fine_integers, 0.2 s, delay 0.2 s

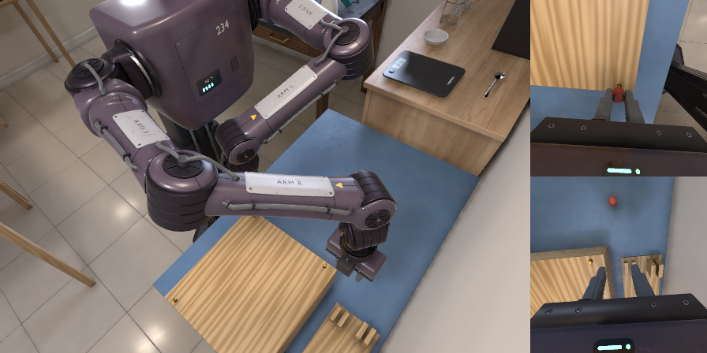R 570 -92 167, 0 0 -100, 100 0 0, 40. L 270 -99 139, 0 -1 -100, -100 -1 0, 19. Base. Camera 653 -364 901, -45 39 -80, 75 65 -10
57027,-9204,16701,-22175,-22248,61,3956,26954,-9919,13864,22283,-22067,61,1859,0,0,0

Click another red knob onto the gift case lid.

57033,-9208,16699,-22177,-22246,63,3956,26886,-9811,12165,22281,-22066,64,0,-12,0,-1
